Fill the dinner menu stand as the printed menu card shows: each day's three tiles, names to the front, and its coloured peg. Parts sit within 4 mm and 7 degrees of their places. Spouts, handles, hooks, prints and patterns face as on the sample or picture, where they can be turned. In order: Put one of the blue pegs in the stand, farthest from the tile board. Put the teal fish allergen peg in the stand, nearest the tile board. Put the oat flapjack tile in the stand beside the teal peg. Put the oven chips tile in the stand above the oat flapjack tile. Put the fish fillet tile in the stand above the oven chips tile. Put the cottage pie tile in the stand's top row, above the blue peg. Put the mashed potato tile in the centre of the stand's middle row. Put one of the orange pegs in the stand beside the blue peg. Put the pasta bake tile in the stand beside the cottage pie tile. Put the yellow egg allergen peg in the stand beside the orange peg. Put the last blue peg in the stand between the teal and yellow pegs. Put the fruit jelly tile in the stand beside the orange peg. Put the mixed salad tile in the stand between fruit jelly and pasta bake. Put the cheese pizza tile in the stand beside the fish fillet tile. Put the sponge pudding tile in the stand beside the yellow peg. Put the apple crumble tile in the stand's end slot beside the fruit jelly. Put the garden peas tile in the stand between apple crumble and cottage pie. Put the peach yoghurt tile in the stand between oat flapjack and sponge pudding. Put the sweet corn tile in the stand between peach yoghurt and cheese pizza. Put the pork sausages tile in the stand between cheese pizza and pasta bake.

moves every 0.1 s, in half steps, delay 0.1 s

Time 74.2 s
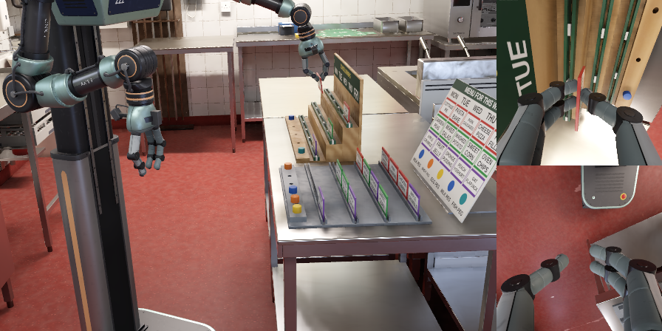C521 R437610541500600500539500592026t500478646i512521647m488521647e366570570 L561603749529595507404529497000t500508645i512492647m488492647e470519740

L527508557501504496500
L524508530
L519506509503502500500
hold
L500498497501500499500
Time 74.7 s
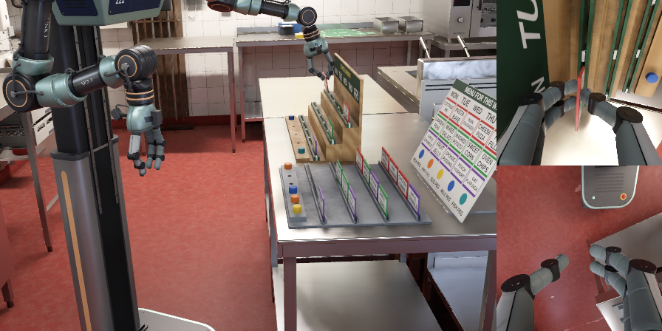C521 R437610541500600500539500592026t500478646i512521647m488521647e366570570 L568605760531595507405531500000t500508645i512492647m488492647e476528733

hold
hold
L497496500
hold
L497496497501500499500
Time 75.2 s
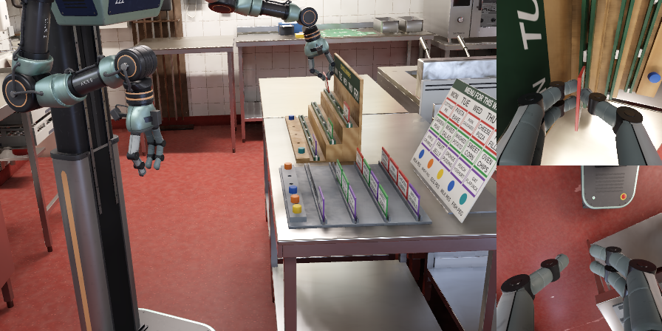C521 R437610541500600500539500592026t500478646i512521647m488521647e366570570 L568605760532595507405532500000t500508645i512492647m488492647e476528733

L497498494501500496500
L497502494501498496500
L497508494500498497500
L500510494498500496500
L501508499495502493500
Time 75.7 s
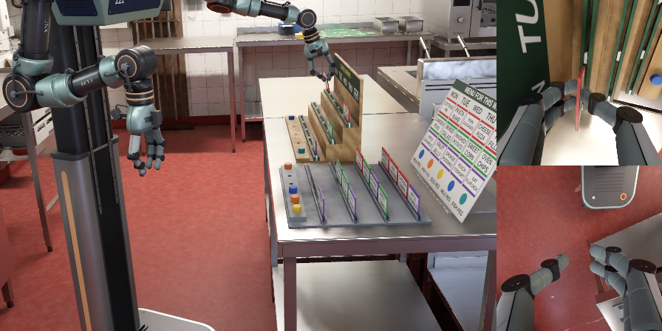C521 R437610541500600500539500592026t500478646i512521647m488521647e366570570 L568606759534594508406534499000t500508645i512492647m488492647e475529733

L503506503494498492500
L504504504494494489500
L506502503495490488500
L503502503495486490500
L503502500498488493500
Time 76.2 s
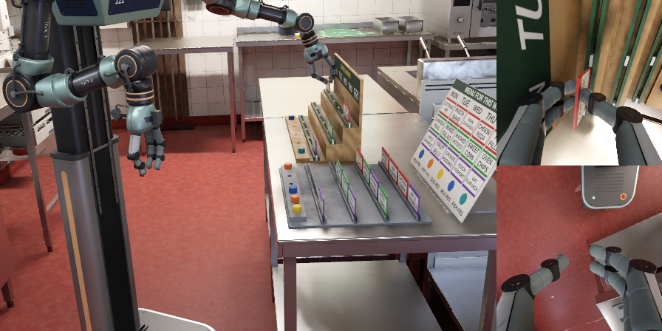C521 R437610541500600500539500592026t500478646i512521647m488521647e366570570 L570609760542591505410542493000t500508645i512492647m488491647e474530733

L501500499498494496500t500491496i500508496m500510495
hold
hold
hold
L497498497501496499500t500496498i500504498m500506497
